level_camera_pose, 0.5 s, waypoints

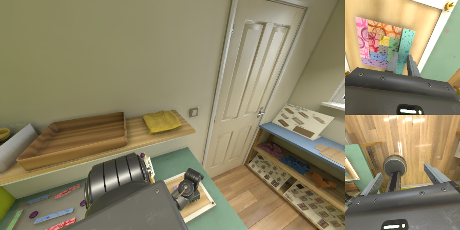R 492 396 -137, 0 100 0, 49 0 -87, 110. L 111 794 392, 1 100 1, 39 0 -92, 25. Base. Head 61 28. Camera 850, 0 47 88, 100 0 0
R623599216500600500549500413110 L528698348501600501539500408025 B500500500 E500500

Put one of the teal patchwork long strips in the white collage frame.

L528702348500600500540500408018 E499500
